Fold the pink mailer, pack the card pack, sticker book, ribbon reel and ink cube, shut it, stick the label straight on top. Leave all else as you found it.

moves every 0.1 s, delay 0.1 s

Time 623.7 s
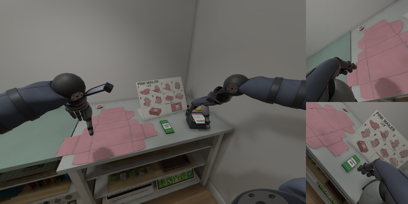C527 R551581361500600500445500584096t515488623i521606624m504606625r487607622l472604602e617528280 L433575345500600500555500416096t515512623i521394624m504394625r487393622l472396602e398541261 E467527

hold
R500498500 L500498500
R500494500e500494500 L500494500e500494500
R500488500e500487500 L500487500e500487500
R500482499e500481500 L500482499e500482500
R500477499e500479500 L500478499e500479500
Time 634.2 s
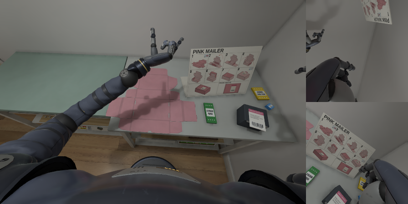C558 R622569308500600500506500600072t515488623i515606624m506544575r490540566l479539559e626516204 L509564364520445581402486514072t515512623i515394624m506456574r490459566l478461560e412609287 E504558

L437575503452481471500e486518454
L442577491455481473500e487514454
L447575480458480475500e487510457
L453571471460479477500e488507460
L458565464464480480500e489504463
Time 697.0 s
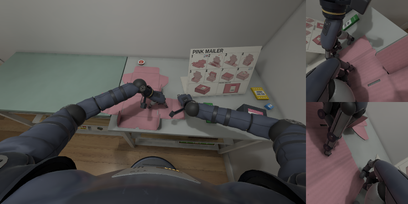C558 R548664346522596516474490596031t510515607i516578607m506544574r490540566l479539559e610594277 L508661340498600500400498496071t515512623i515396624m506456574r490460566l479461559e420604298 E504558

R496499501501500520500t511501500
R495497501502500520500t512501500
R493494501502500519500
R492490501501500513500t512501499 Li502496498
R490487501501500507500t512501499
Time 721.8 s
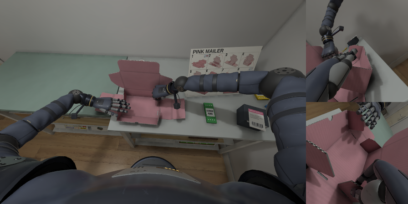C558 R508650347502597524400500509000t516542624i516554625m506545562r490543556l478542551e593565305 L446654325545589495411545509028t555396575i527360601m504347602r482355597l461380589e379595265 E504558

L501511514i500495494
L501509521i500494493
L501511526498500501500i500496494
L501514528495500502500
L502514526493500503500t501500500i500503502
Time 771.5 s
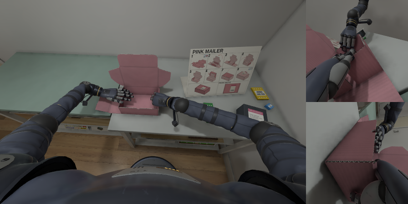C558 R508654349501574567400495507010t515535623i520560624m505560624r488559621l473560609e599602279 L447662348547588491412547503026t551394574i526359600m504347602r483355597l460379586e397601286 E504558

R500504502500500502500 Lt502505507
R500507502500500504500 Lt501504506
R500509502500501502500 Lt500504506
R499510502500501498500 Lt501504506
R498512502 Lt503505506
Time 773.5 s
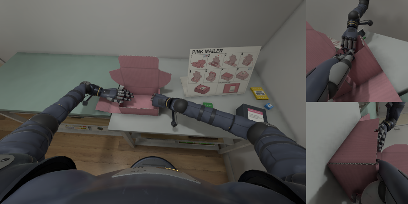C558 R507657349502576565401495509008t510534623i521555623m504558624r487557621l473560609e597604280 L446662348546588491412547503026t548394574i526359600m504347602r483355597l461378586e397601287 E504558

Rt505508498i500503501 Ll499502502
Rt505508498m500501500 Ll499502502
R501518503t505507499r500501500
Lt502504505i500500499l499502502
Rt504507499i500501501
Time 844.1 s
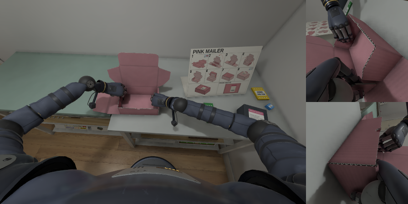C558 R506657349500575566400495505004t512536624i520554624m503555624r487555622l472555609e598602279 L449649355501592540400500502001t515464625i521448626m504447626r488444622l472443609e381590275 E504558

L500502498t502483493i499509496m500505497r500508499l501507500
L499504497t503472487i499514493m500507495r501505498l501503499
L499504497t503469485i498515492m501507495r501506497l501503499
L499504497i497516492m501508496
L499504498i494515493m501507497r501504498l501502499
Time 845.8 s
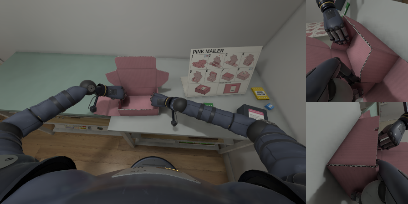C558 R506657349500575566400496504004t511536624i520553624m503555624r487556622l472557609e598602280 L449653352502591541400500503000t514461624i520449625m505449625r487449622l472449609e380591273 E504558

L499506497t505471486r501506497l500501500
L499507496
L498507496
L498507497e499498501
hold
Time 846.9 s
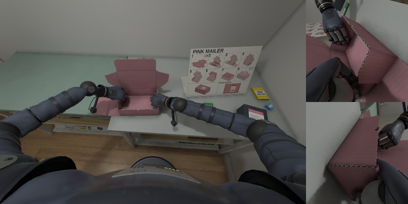C558 R506657349499575566400495504004t511535624i521553623m504555624r487556622l472557609e597603280 L449653351502591542400500503000t514461624i520449625m505449625r487450622l472450609e379590273 E504558

R503517501t499515495i500498500m500497499 Lt506471486m500506497r501505498l499501500
R503517501t506516495i499498499m500498499r500498499l501498500
Rt507515495m500499499
Rt506514496i499499499r500498499
Ri500499500
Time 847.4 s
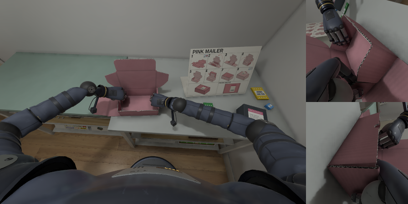C558 R505658350499576565400495505005t510534624i520554624m504555624r487556622l471557610e597603281 L449654352501591542400500503000t514461624i520449625m505449625r487450622l471450609e379590274 E504558

Rt506513497
Rr500499500
R503516502t506512497i500499500m500499500
R503517502t505511497
R502518502
R502520502i500500499
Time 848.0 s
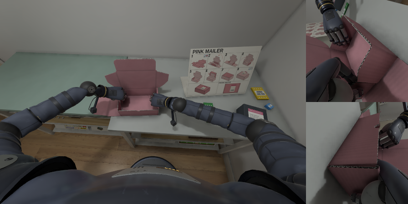C558 R505658350499576565400495505006t511534624i521554624m504556624r487557622l471557610e597603281 L449653352501591542400500503000t514461624i520449625m505449625r487450622l471450609e379590274 E504558

R502521502t505510498
Ri500501500
hold
hold
Ll500502500
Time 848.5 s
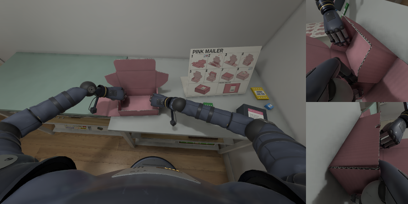C558 R505659350499577564400495505007t510533625i521555624m504555624r487556622l472556610e596602282 L449653351501591542400500503000t514461624i520449625m505449625r487450621l471451610e379590274 E504558

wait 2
R501513504504495500500t506515496i500498500r501498499 L498498500498496500500t503485495i500509497m500503499r501502499l500500499
R500508505504491500500t506520494i500495499m500497499l501498499 L498492499498493500500t500499500i500501500m500501500r500500501l500499500
R500505505t506520493i500495498 L504492502t500501500i500499500m500499500r500498500l499498500
R501504504 L511496504t500502500i500497500m500497500r500497500l500498500
R501504502504498501500e501501497 L517499505t500503500i499493501m500496500r500496499l500496500
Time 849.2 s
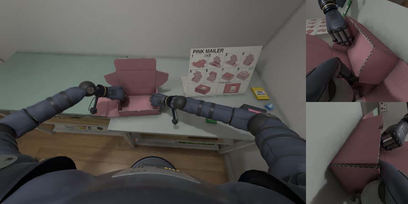C558 R505658350496576564400496498005t512534625i521554624m504555624r488555621l472555609e598598285 L450651350499592540400500497001t515464624i520447626m505448625r487449622l471449610e379589273 E504558

L519500504t500507499i500490499m500490500r500493499l500489500
L518501503t500512499i500486500m500488500r500489500l501487500
Rt503518494 L516501503t500511499i501492499l500490500
L510501502t500508500m499495500r500492501l501492500
R501504502 L503499501
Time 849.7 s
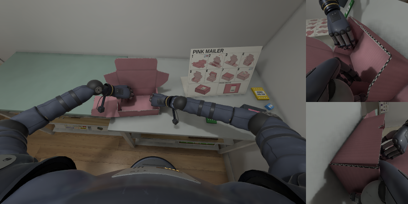C558 R505658350495576565400496497005t513535624i521554624m504555625r488556621l473555609e598597285 L459651351499592540400500497026t515476624i520434626m505435625r487438621l472436610e383592277 E504558

R501501502 L495489499t500499500i501500500r501500500l501499500
R501498502t502514496i499496499 L488478497t500495500i501501500r500502500
R501498502t500504499i500498500m500499500r500499500 L480469493497500498500t500504502i501492502m500491502r500492502l499493501
R501495501502500501500t500499500i500501500m500501500r500501500l500501500 L472465491493500496500t500521503i500476503m500476503r499473503l499479499
R502478500t500498500i500502500m500502500r500502500l500502500 L470473491489501493500t501529500i500464499m500469501r500465500l497469494
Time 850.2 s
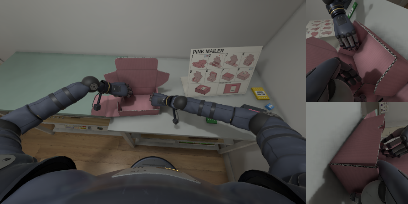C558 R505657350494575566400496496006t512534625i521555624m504555625r488556621l473555609e598597284 L455642349500592539400501496030t515477624i521432626m504432626r487433623l473431610e379587274 E504558

R503459500t501498500i500504500m500504500r500504500l500503500 L472483492486502491500t500527497i500474497m500471498r501477499l499474493
R502454500t501498499i500505500m500505500r500505500 L473490494484502490500i500485496r501484497l501485494
R500460500499500500500m500504500r500505500l499508500 L473494495484502490500r500491498
R494476500493501499500t502493499i500512501m500511500r500511500l499515500 L467498494485502491500l501498499
R488491499486501498500t503483499i500520501m500513500r500517500l500524499 L461502493486502492500
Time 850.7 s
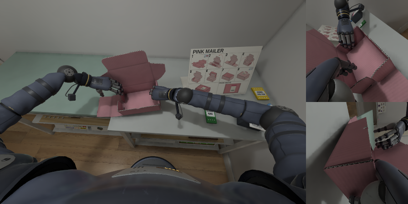C558 R506638350494576565400496497018t513528624i521560624m504561625r488562621l473563609e603586289 L438633344518598511402518497096t515512623i521395624m504394625r488394622l472397603e373580270 E504558

R485498499483501498500t502478500i500525501m500524501r500522500l500526499 L455510493491501494500
R485499499482501497500t500478500i500524500m500520501r500519501l500518498 L455516494
R486499498482501497500m500518500r500516500l501508498 L471512496499500500500
R486498498483501498500t500493500r500510500l500504498
R486499498483500498500l499505498e477488517
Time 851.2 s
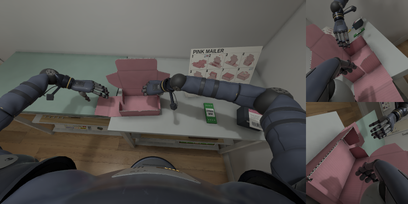C558 R498637348500592538400500499077t515500624i521593625m504591626r488592622l474590609e593578301 L419637341525597501403525496096t515512623i521394624m504394625r487393622l472396602e372580268 E504558

R486500499482500497500m500502500
R486502499482501497500
R485506499483501498500
R488519498486501498500
R492533498490501498500
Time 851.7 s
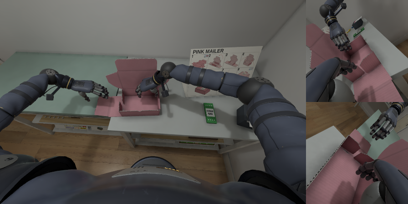C558 R491639346504599509400504500080t515499624i521594625m504594626r488595622l473593608e581576306 L420637341525597501403525496096t515512623i521394624m504394625r487393622l472396602e372580268 E504558

R497544500495500499500
R499546500
R500533500
R500517500e497506497 L500500499
R501509500e499501500
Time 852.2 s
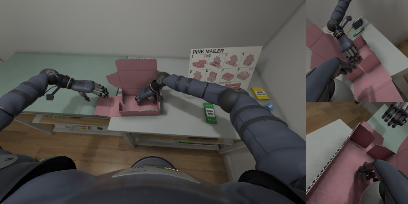C558 R489659345506600499400506499080t515499624i521594625m504594626r488595622l473593608e571587304 L420637341525597501403525496096t515512623i521394624m504394625r487393622l472396602e372580268 E504558

R502511499
Rm500502501
Rm500503501
R502510500
hold
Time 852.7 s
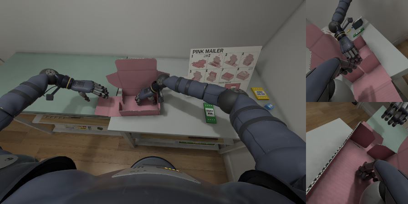C558 R488660346503600500400503500079t515499624i521594625m504593624r488595622l473593608e571588304 L419637341525597501403525496096t515512623i521394624m504394625r487393622l472396602e372580268 E504558

Rm499504502
hold
hold
Rm499505502
Rm499506502
hold
hold
Ri499501500m498507502
hold
Rm498508502
hold
Ri501499500m498509502
hold
hold
Rm498510502
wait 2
Rm498510502
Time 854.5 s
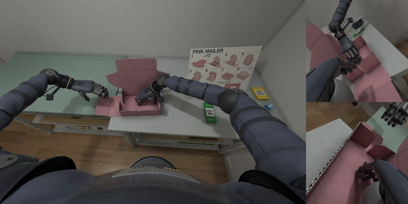C558 R488659347502600501400502500079t515499624i521594625m504593625r488595622l473594608e571588304 L419637341525597501403525496096t515512623i521394624m504394625r487393622l472396602e372580269 E504558

Rm498511502
hold
hold
Rm498512501
hold
hold
hold
Rm498513501
hold
hold
Rm497513500
hold
Rm497514500
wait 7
Rm498514500
hold
hold
hold
hold
hold
Rm498512501
hold
hold
Rm498511501
hold
hold
L499514502500500498500
L500527502500500496500e507511504
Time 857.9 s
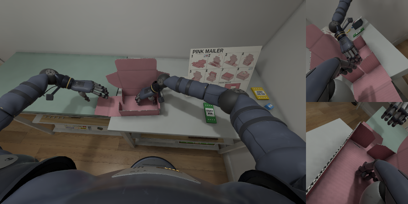C558 R488659347502600501400502500081t515499624i521594625m504595625r488595622l473594607e571588304 L419637341525597501403525496096t515512623i521394624m504394625r487393622l472396602e372580269 E504558

Rm498510501 L501532502499500495500
L500531503500500496500
L500529502500500496500
L500524501500500495500
Rm498510502 L503514501500500495500
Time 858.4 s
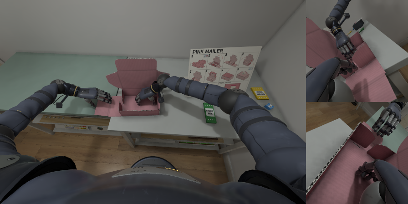C558 R488660347502600501400502500081t515499624i521594625m504595625r488595622l473594607e571588304 L420653341533594501406533496096t515512623i521394624m504394625r487393622l472396602e377588271 E504558

L506502502500500496500
L507491503500500494500
L507485502500500492500
Rm498511501 L510487502501500490500
L514492502501500488500t500495502
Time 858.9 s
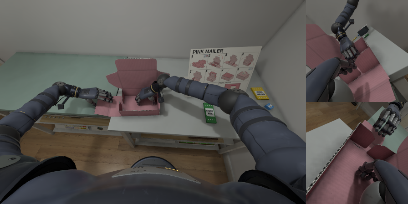C558 R488660347502600501400502500080t515499624i521594625m504594626r488595622l473594607e572588304 L424650342544590501410544496096t515517621i521394624m504394625r487393622l472396602e379591271 E504558

L518497502500500487500t500493502
Rm498511500 L521501503500501487500t501491503
L528509502500501490500t501485506e512514505
L528509503t501490503
L521496502t500495502
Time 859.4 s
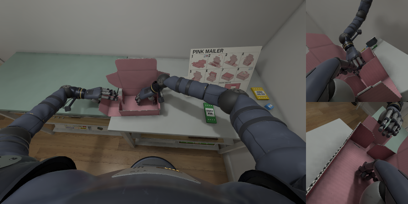C558 R488659346502600501400502500080t515499624i521594625m504595625r488595622l473594607e571588304 L435649342560580502420560497096t516510624i521394624m504394625r487393622l472396602e383596272 E504558

L516483502
L517476502t500493502
Rm498511501 L521475502
L526476503t500490503
L529479503t500490503
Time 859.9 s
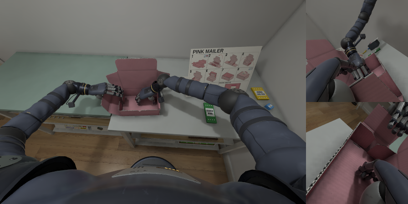C558 R488659347502600501400502500080t515499624i521594625m504595625r488595622l473594607e572588304 L446637342560580502420560497096t515512623i521394624m504394625r487393622l472396602e381594271 E504558

L529484503e501498505
L528488503
L527490503499500500500t500497501
L528493503499500501500t500499500
L529499503500500502500t499500500
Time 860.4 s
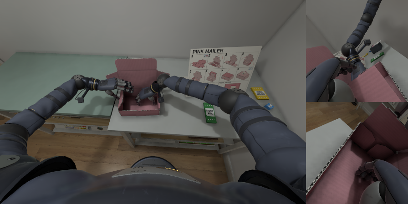C558 R488660347502600501400502500080t515499624i521594625m504595625r488595622l473594607e572588304 L460630343559581501419559497096t515509624i521394624m504394625r487393622l472396602e382594274 E504558

Rm498510502 L525503502t500496501
L503495501500500500500
L477487500t501491503i500508501m500504500r500504500l500503502e487487493
L459486500t501488502i500517502m500512500r500512500l500509505e482482489
L452490500t500486501i500515501m500512500r500512500
